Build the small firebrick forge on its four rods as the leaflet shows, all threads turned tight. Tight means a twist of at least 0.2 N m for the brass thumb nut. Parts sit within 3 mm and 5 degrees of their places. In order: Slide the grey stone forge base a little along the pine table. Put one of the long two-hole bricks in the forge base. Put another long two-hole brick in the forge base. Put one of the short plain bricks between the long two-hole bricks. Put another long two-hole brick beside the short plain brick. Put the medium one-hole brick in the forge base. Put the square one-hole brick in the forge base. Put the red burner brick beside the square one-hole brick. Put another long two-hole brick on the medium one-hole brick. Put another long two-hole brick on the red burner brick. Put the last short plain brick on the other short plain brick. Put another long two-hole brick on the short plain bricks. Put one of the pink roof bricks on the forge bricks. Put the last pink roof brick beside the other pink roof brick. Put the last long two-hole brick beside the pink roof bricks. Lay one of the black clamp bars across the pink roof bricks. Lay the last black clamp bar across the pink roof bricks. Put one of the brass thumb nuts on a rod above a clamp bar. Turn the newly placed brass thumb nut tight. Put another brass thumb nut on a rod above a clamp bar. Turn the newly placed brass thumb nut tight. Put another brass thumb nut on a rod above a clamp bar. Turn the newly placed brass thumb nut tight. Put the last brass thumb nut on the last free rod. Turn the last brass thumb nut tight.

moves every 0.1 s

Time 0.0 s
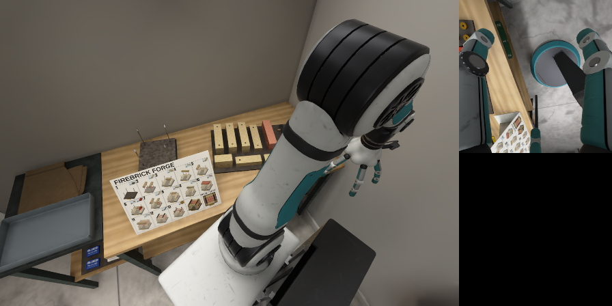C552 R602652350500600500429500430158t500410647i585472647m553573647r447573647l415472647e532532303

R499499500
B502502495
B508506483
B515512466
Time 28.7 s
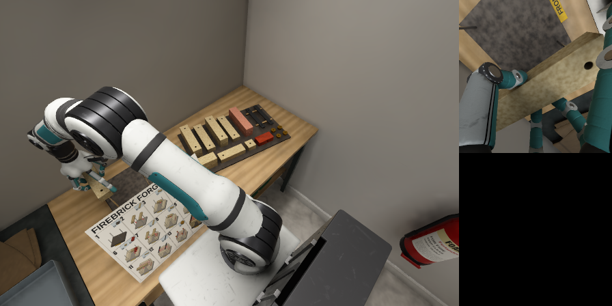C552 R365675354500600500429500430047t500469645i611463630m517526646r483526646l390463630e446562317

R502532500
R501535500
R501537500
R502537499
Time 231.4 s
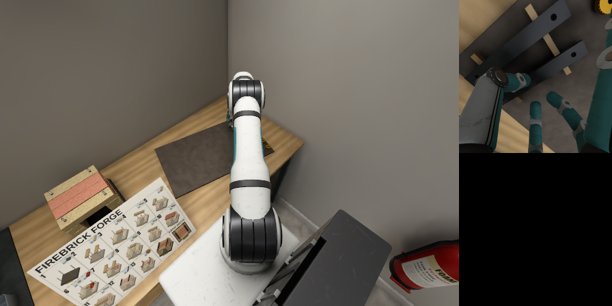C552 R510706460499600499413499451034t500475647i613464629m515520647r486520647l387463629e509592371

R503502502501501500500
hold
hold
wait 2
R499498498
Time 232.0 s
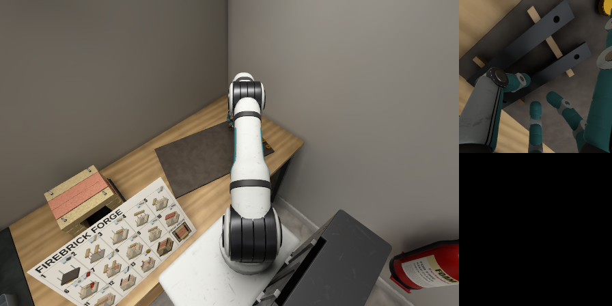C552 R510706461500600500413500452034t500475647i613464629m515520647r486520647l387463629e510593372

R498498497
hold
hold
hold
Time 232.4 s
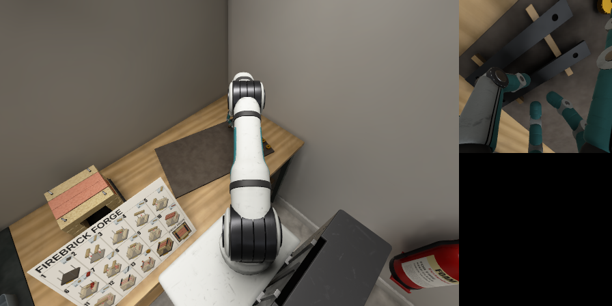C552 R510706460500600500413500452034t500475647i613464629m515520647r486520647l387463629e510592372

R500508499
R500517498
R500520498
R500516499
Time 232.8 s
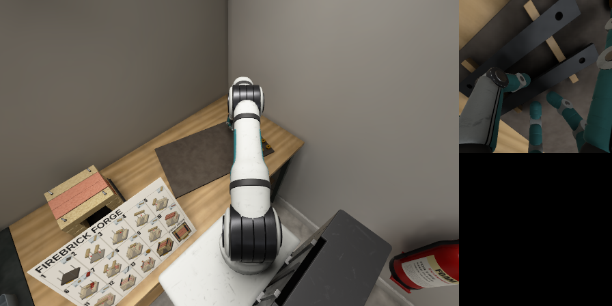C552 R510713460500600500413500452034t500475647i613464629m515520647r486520647l387463629e510597373

R500509499
hold
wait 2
Rt500503500m498497500r502497500
Rt500505500m497496500r503496500
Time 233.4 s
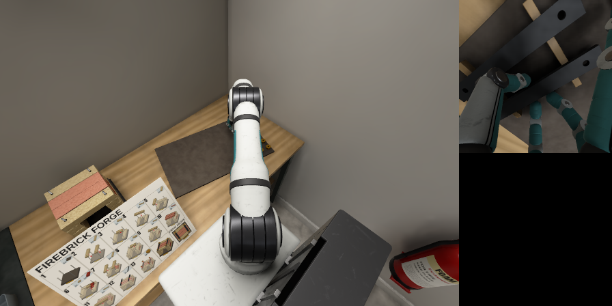C552 R510715460500600500413500452033t500475647i613464629m514519647r486520647l387463629e510599373

Rt500505500m497496500r503495500
Rt500505500m497496500r503495500
Rt500501500m499499500r502497500
Rt500512493i497501503m493491494r507491494l502501502
Rt500523485i494502505m488483487r512483487l505502504
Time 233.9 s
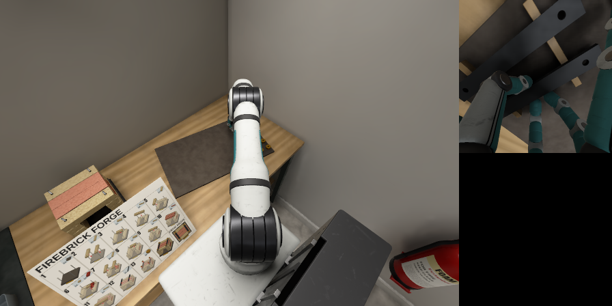C552 R510715460500600500413500452024t500480647i613464629m511516647r489516647l388464629e510598373

Rt500528481m486479484r514479483l506502505
Ri494502505l506502505
Rt500528479i494502505m488478484r512478483l506502505
Rt500529478i494502505r511477484l506502505
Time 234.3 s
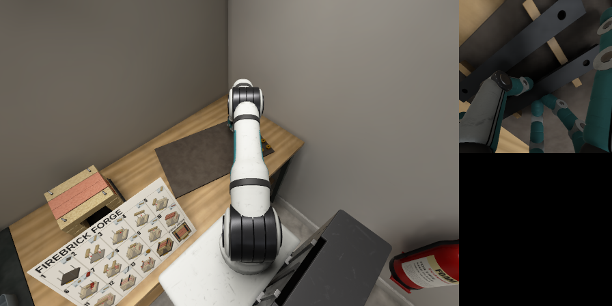C552 R510715460500600500413500452019t500481646i606466635m508515645r493515645l394466635e510599373

Ri494502504m490477484r510477484l506502504
Ri494502504l506502504
Ri493502504r509476484l507502504
Ri493502504m491476484l507502504
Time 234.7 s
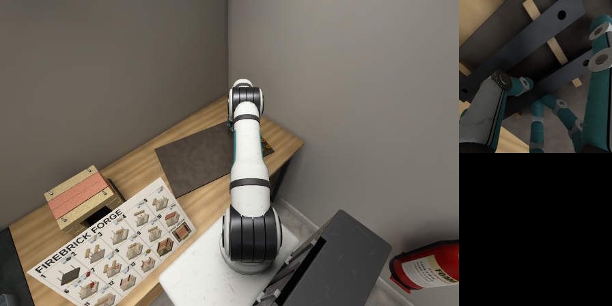C552 R510715460500600500413500452019t500482645i598468640m508515645r493515645l402468640e510599373

R500497498i494502504l507502504
Ri494502503m492476484r508476484l506502503
Ri496501502l505502503
hold
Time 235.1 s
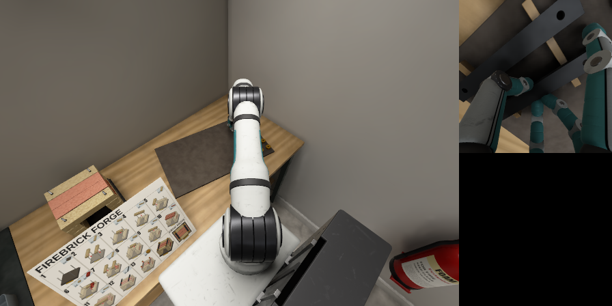C552 R510715460500600500413500452019t500482645i592470644m508515645r493515645l408470644e510598373

Rt500530478i498500500m492476484r507475484
Ri508497494l493497495
Ri513496492l487495492
Ri516495490m493475484l486495491
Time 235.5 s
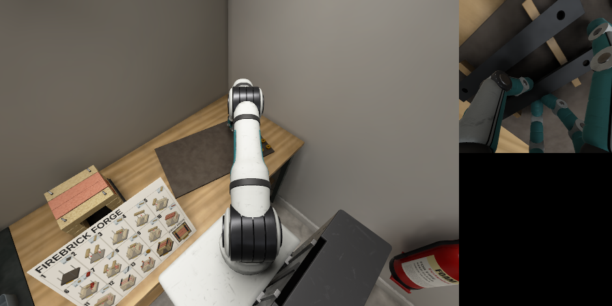C552 R510715460500600500413500452019t500481645i599468639m508515645r492515645l402468640e510598373

Ri515495489l486495490
Ri511497491l488496491
hold
Ri503499497l496499496
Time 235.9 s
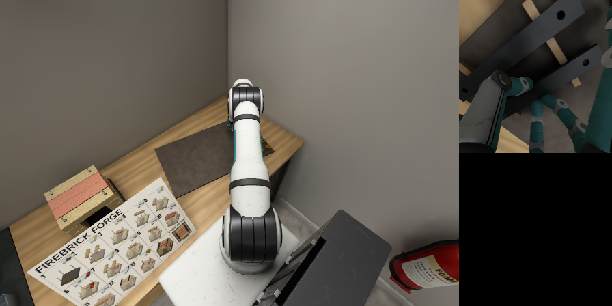C552 R510715460500600500413500452019t500481645i611464630m508515645r492515645l389464631e510598373

Rm492476484
hold
hold
R497484496
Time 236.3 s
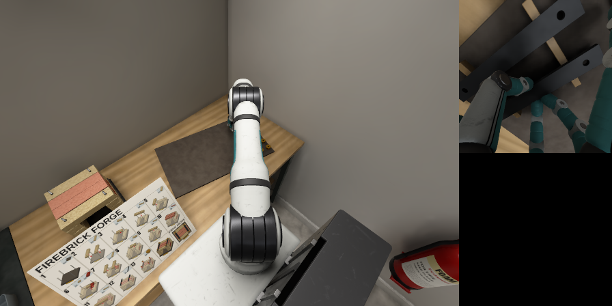C552 R510714460500600500413500452019t500481645i611464630m508515645r492515645l389464629e510598373

R492470492
R479465484500499500500
R466472473500498500500
R458479468
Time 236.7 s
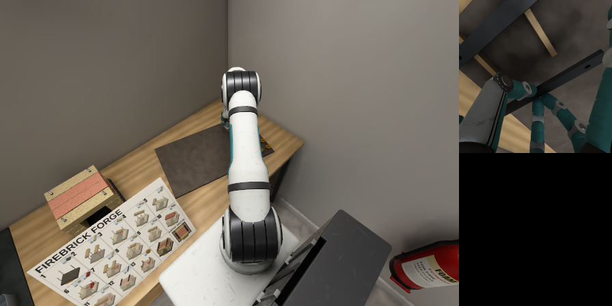C552 R501703454500600500413500450016t500489641i611464630m507517646r493517646l389464629e505584369

R456485466500498500500
R456488465499498500500
R456488465499498500500
R456487465500498500500t500511493
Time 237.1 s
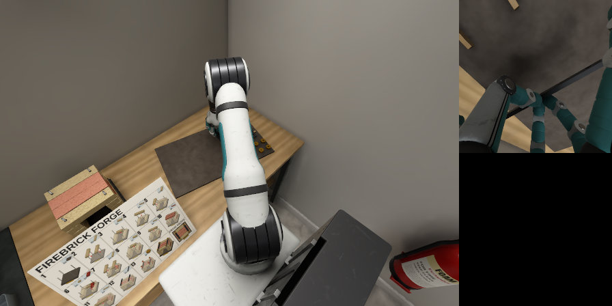C552 R480697438500600500415500448011t500500631i611464630m507519647r493519647l389464629e496571362

R456487466500498500500
R456488466499498500500
R456488466499498500500
R456488465500498501500
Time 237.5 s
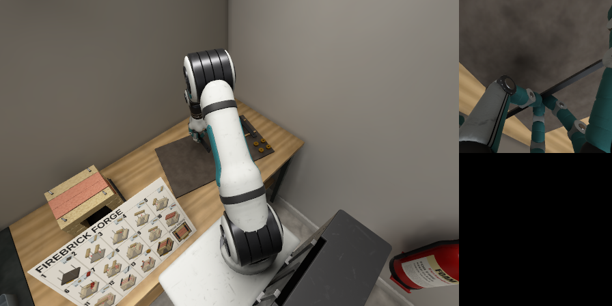C552 R461693424501600500416501445011t500500632i611464630m507519647r493519647l389464629e487562353

R456488465500498501500
R456488466500498500500
R456488466499497500500
R456488466
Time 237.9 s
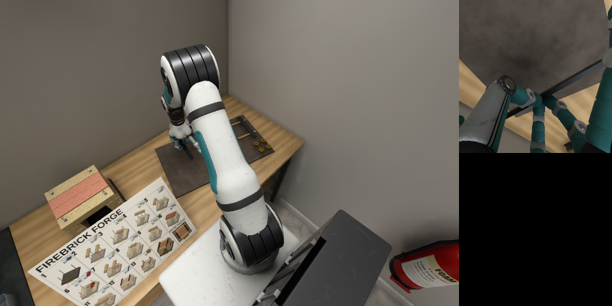C552 R444689411501600500418501443011t500500631i611464630m507519647r493519647l389464629e479557345

R457488466499498501500
R456488466500498501500
R456488466500498500500
R456488467500498500500
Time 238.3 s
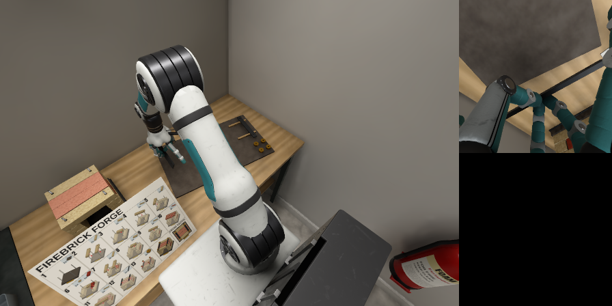C552 R425684397501600500420501441011t500500631i611464630m507519647r493519647l389464629e471553337

R457488467500498501500
R457488466499498501500
R457488466499498500500
R457488467500498500500
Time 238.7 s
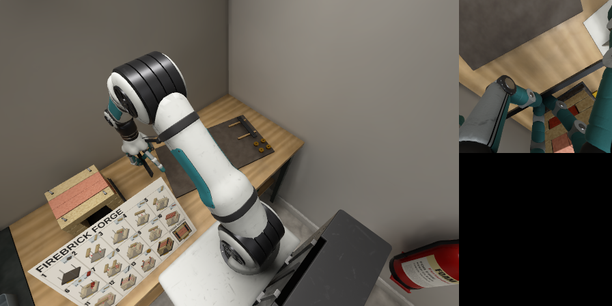C552 R404679381501600500422501438011t500500631i611464630m507519647r493519647l389464629e464553329

R457488467500498501500
R457488467499498501500
R457488467499498501500
R457488467500498500500
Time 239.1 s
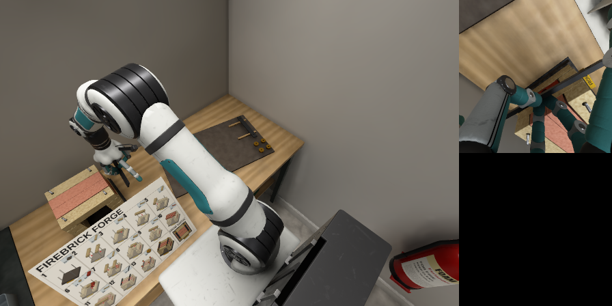C552 R384674367500600500423500436011t500500631i611464630m507519647r493519647l389464629e457554322

R457488467500498500500
R457488467500497501500
R457488467
R458488466500498501500
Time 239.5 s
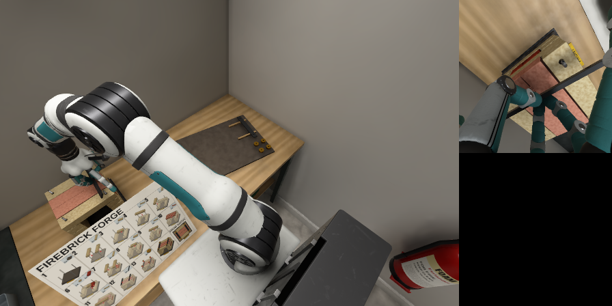C552 R368671355500600501425501434011t500500631i611464630m507519647r493519647l389464629e449559316

R458488466499498500500
R457487467499498500500
R457489467500498501500
R458493467500498501500
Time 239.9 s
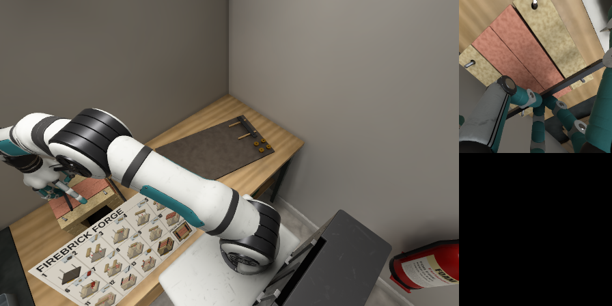C552 R346666338501600500427501431011t500500631i611464630m507519647r493519647l389464629e440568310

R461500469500498501500
R473512479
R488520490
R498514498
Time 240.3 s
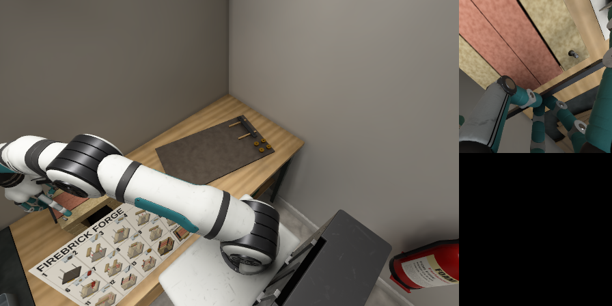C552 R336672331501600500428501430011t500500631i611464630m507519647r493519647l389464629e432580307

R501503500
hold
hold
hold
hold
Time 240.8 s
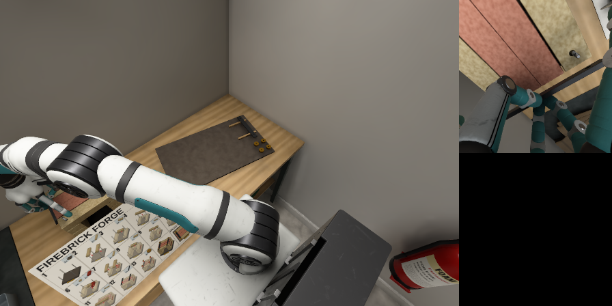C552 R336672331500600500428500430011t500500631i611464630m507519647r493519647l389464629e432581307

R503499501
hold
R503498501
hold
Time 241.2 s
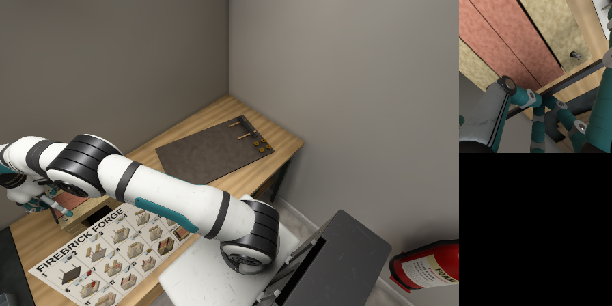C552 R337672331500600500428500430011t500500631i611464630m507519647r493519647l389464629e432580307

hold
hold
R506485503
R512473508
R524476517
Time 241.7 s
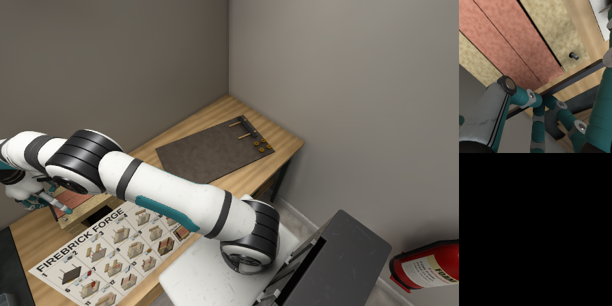C552 R339667333500600500428500430011t500500631i611464630m507519647r493519647l389464629e434576308

R535490525500501500500
R541500529500502500500
R542504530500502500500
R542506530500502500500
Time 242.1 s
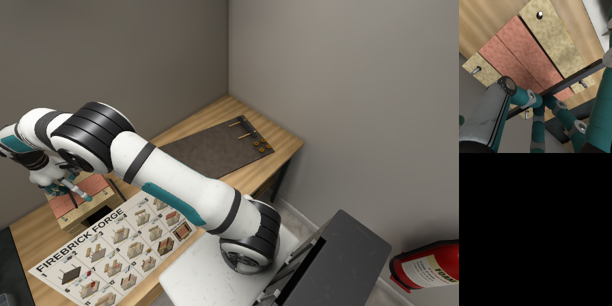C552 R354667344500600500427500432011t500501631i611464630m507519647r493519647l389464629e443564312

R541507530500502500500
R541507530500502499500
R541506530500502499500
R542506530500502500500
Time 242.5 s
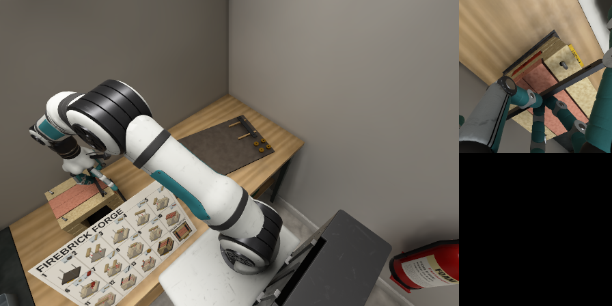C552 R369670355500600500425500434011t500501631i611464630m507519647r493519647l389464629e451557317

R542506529
R542507529500502500500
R541507530
R541507530500502500500
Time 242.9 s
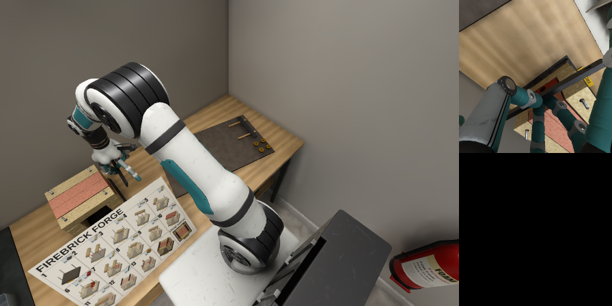C552 R388674370500600500423500436011t500501631i611464630m507519647r493519647l389464629e458553322

R541506530500502500500
R542507530500502499500
R542507530500502499500
R541507530
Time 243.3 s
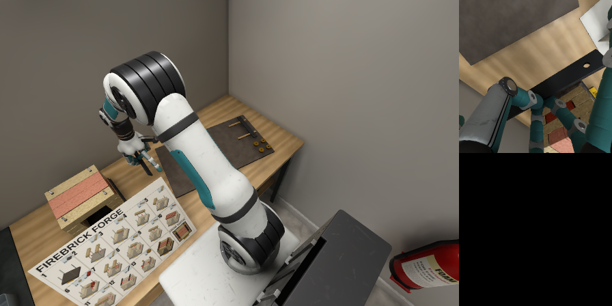C552 R403677381500600500422500438006t500502630i611464630m507514645r493514646l389464629e465552329

R541506530501502500500
R541506530501502500500
R541507529500502500500
R541507529500502500500
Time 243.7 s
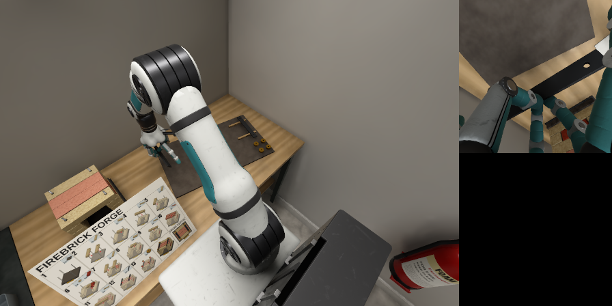C552 R423681395500600500420500440006t500502630i611464630m507514645r493514646l389464629e471552335

R541507530
R541507530500502500500
R541507530
R541507529501502499500
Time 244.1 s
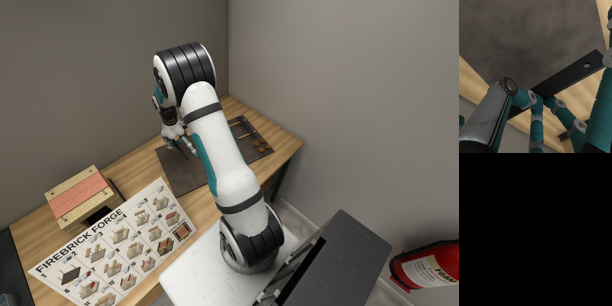C552 R440685408500600499418499442006t500502630i611464630m507514645r493514646l389464629e478554342

R541507529501502499500
R541507529500502500500
R541507530500502500500
R541507530
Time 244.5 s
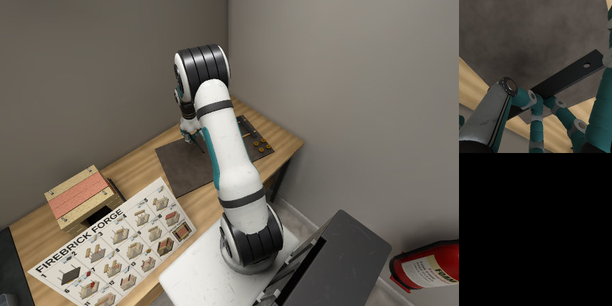C552 R457688421500600499417500445006t500502630i611464630m507514645r493514646l389464629e485559350

R540506529501502500500
R540507529
R540507529501502500500
R541507529
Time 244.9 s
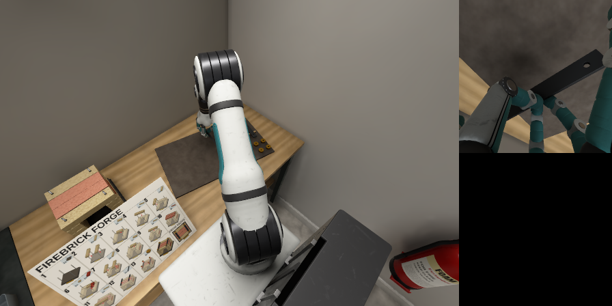C552 R474692434500600500415500447006t500502630i611464630m507514645r493514646l389464629e493565357

R541506529500502499500
R540507529500502499500
R540507529501502500500
R540507528501502500500
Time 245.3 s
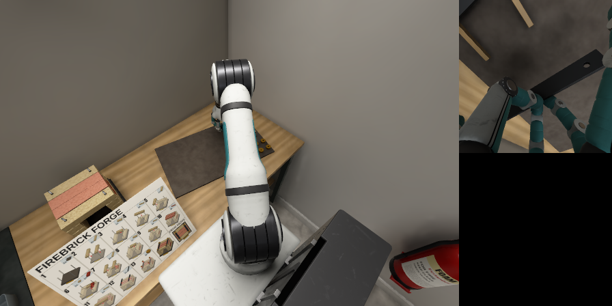C552 R489695445500600499414500449006t500502630i611464630m507514645r493514646l389464629e501574364

R540507528500502500500
R537513527500502500500
R533520524
R522525515
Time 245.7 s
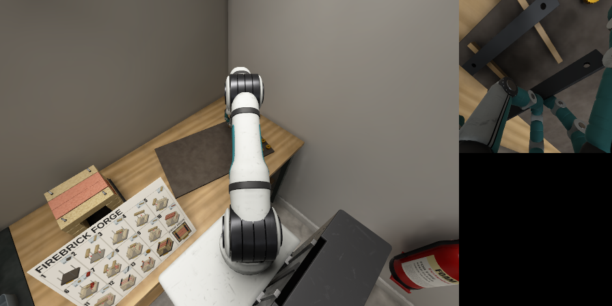C552 R506701457500600499413499451006t500502630i611464630m507514645r493514646l389464629e509588371

R511524507
R503515501
hold
hold
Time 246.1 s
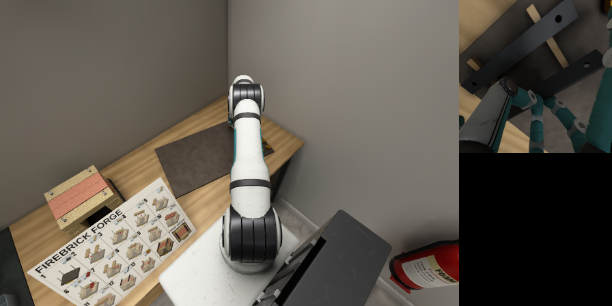C552 R510710460500600499413500451006t500502630i611464630m507514645r493514646l389464629e510595372

hold
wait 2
R499498498
R498498497
hold
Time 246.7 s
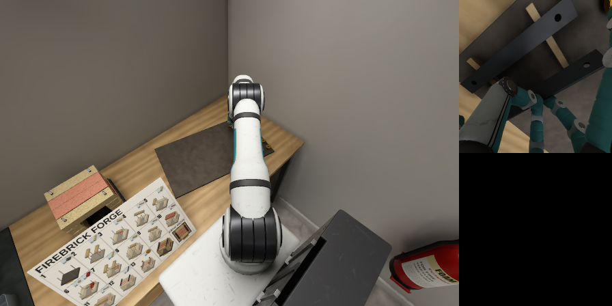C552 R510710460500600500413500451006t500502630i611464630m507514645r493514646l389464629e510595372

hold
hold
R497500497
R494502495
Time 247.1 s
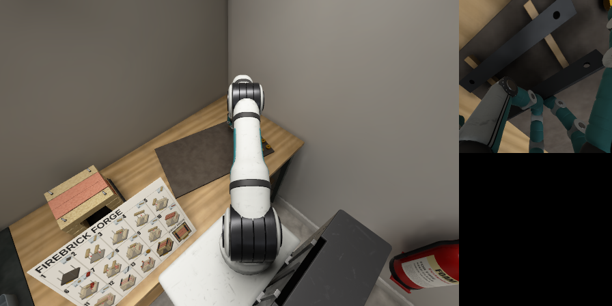C552 R509710460500600500413500451006t500502630i611464630m507514645r493514646l389464629e509595372

R492502494
R493502495
R495504496
R497505497
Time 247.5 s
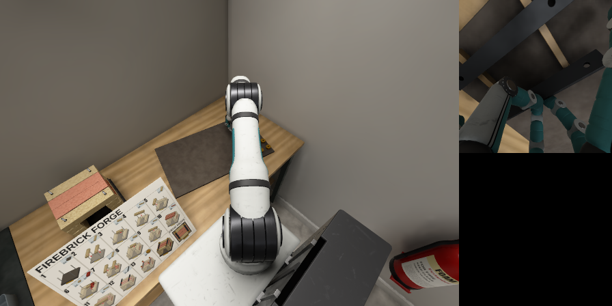C552 R506712458500600500413500451006t500502630i611464630m507514645r493514646l389464629e508594372

R498502498
hold
hold
hold
Rt500488499m500499500r500499500
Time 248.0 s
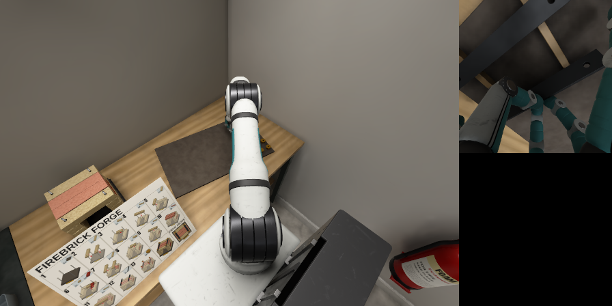C552 R506713458500600500413500451006t500503630i611464630m507514645r493514646l389464629e508595372

Rm500499500r500499500
Rt500487500m500501500r500501500
R500499498t500483505
Rt500476513
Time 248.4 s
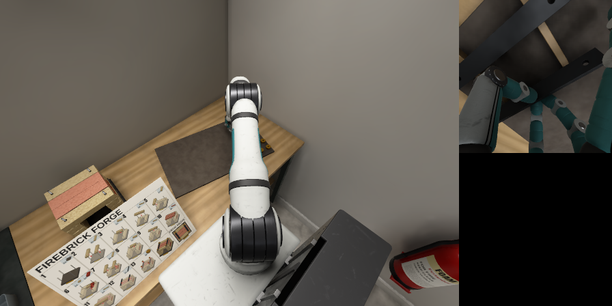C552 R506713458500600500413500451011t500490629i611464630m507513645r492513646l389464629e508595372

Rt500479514
Rt500486511
Rt500493505
Rt500497503
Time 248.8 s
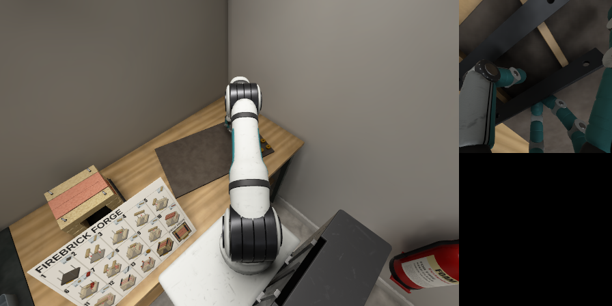C552 R506713458500600500413500451029t500465645i611464630m508514645r492514646l389464629e508595372

hold
Rt500499501
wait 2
R502499500
R504499501
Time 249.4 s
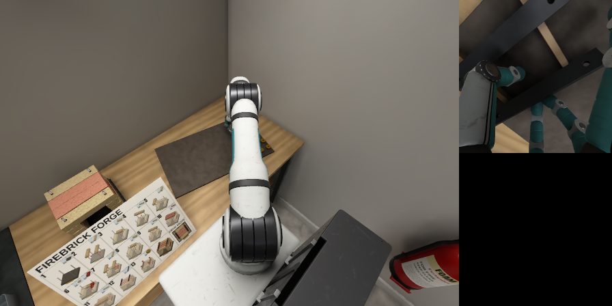C552 R506713458500600500413500451030t500463647i611464630m508514645r492514646l389464629e508595373

R506498502
R506498502
R505499501
R504499501
